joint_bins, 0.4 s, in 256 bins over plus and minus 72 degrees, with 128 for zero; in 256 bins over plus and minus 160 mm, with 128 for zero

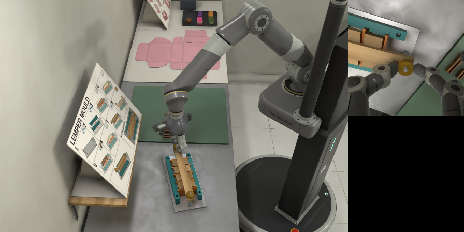R joints -61 38 6 95 -20 55 77, 299 530 97, 0 0 -100, 93 -36 0, 24, tips 0 -25 176, 30 97 176, 0 22 178, -30 95 177. Torso joints 709. Base. Camera -472 1307 1269, 52 -52 -68, -72 -70 -2

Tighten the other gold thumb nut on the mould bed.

142 130 146 128 112 129 54 52 128 125 128 128 128 128 128 131 128 128 128 128 128 128 128 128
